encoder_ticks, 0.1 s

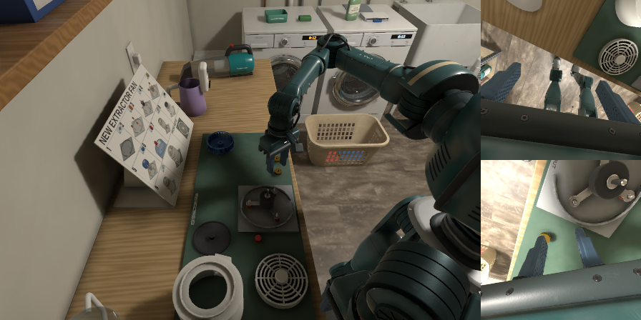R joints 89 78 -95 123 -94 84 -68, 360 -330 101, 1 1 -100, 92 38 1, 42. L joints 114 41 -99 100 -71 94 -121, 449 172 261, 0 0 -100, 0 -100 0, 110. Torso joints 468. Base. Camera 605 225 709, -17 -69 -70, -97 25 -2
3057,2939,963,3448,980,3001,1278,42,3351,2513,921,3186,1244,3116,666,110,468,0,0,2048

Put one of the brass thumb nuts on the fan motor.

3015,3014,948,3460,944,2960,963,42,3351,2512,921,3186,1244,3116,666,110,468,0,0,2048
